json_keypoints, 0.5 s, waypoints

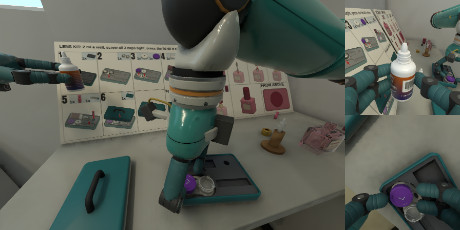R 314 -78 28, 0 1 -100, 75 -66 -1, 33, tips 0 -26 130, 12 25 131, -12 24 130. L 501 131 184, 6 -98 -18, -100 -6 -1, 26, tips 0 22 145, 12 -21 146, -12 -21 146. Base. Head -14 26. Camera 194 -23 218, 87 -22 -44, -25 -97 0
{"right": {"points": [313.7, -79.1, 148.0, 293.9, -60.2, 28.1, 334.0, -95.5, 27.8], "thumb": [0.0, -26.0, 130.0], "index": [11.5, 24.7, 130.9], "middle": [-11.5, 24.5, 130.3]}, "left": {"points": [493.5, 248.6, 206.1, 478.1, 129.5, 183.8, 523.7, 132.3, 184.1], "thumb": [0.0, 21.8, 145.1], "index": [11.5, -21.0, 146.3], "middle": [-11.5, -20.9, 146.3]}, "base": [0.0, 0.0, 0.000], "head": [-0.249, 0.450]}

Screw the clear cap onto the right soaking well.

{"right": {"points": [341.6, -113.0, 174.5, 322.6, -92.8, 54.5, 361.0, -132.8, 54.5], "thumb": [0.0, -27.0, 130.0], "index": [11.5, 25.5, 130.8], "middle": [-11.5, 24.6, 130.2]}, "left": {"points": [493.5, 248.5, 206.0, 485.3, 129.9, 183.7, 516.4, 131.8, 184.0], "thumb": [0.0, 9.4, 140.6], "index": [11.5, -11.9, 143.3], "middle": [-11.5, -10.2, 142.7]}, "base": [-0.7, 0.1, 0.000], "head": [-0.249, 0.448]}
